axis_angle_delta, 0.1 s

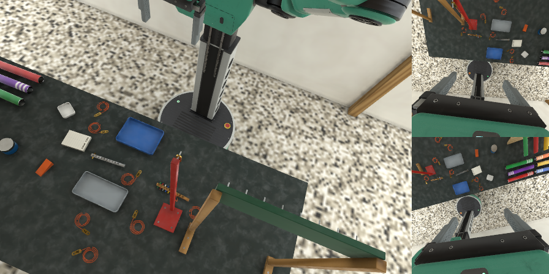R 464 -370 779, -1 1 -100, 0 -100 -1, 110. L 502 50 749, -1 1 -100, 0 -100 -1, 110. Base. Camera 894 273 1144, -44 -9 -89, -44 89 13

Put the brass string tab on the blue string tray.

right position: -0.9 2.0 0.8; rotation: -0.91 -0.40 0.07 1.0
left position: -0.9 2.0 0.3; rotation: -0.91 -0.40 0.04 1.0
base: -0.2 0.1 0.2
